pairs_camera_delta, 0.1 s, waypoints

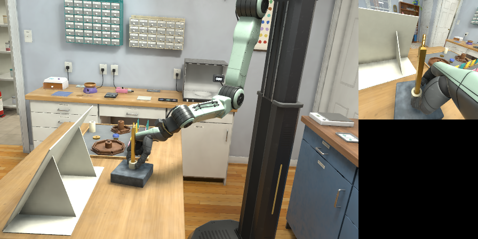R -173 165 1178, -37 92 -8, -73 -24 64, 13, tips 20 36 148, 20 81 150, 8 54 75, -13 51 67. Base. Camera 601, 6 -95 -31

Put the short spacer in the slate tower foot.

position x=+0 y=+4 z=+1 grip=-13 thumb thumb_x=+1 thumb_y=+11 thumb_z=-3 index index_x=+2 index_y=-11 index_z=-3 middle middle_x=+0 middle_y=-1 middle_z=+1 ring ring_x=+0 ring_y=+0 ring_z=+0 | base forward=+0 left=+0 turn_left=+0.0
